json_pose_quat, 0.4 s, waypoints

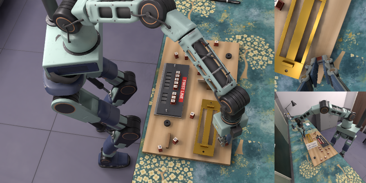R 531 -410 52, 1 0 -100, 95 32 1, 13. Camera 319 -952 1270, -6 54 -84, 99 -5 -11
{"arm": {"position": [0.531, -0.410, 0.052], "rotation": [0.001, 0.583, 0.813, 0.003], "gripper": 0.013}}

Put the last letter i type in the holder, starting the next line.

{"arm": {"position": [0.520, -0.400, 0.099], "rotation": [0.002, 0.593, 0.805, 0.004], "gripper": 0.009}}
